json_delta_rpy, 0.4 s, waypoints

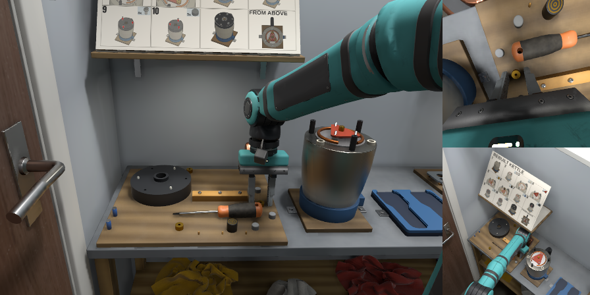R 431 243 26, -17 -5 -99, -28 96 0, 32. Base. Camera -226 185 451, 89 22 -41, 25 -97 3

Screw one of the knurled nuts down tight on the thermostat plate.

{"arm": {"position": {"x": 0.0, "y": -0.4, "z": 3.8}, "grip": 0.08}}
